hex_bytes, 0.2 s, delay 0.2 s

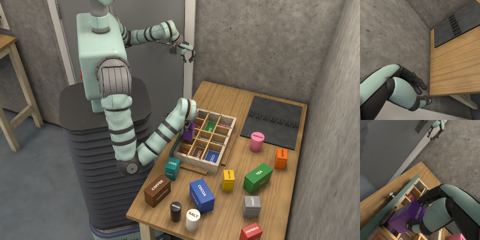R 47 1002 1054, -2 100 1, 36 0 93, 33, tips 13 17 105, 18 62 106, 3 63 105. L 47 949 1480, 0 100 0, -97 0 -25, 13, tips 13 -26 105, 18 -52 106, 3 -52 105. Base. Camera 1136, 0 68 74, 100 -1 0

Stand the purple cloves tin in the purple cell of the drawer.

7FC804924800800800C57800800800800800800800800800800800800800800800D4E800800800800800800800800800800800800
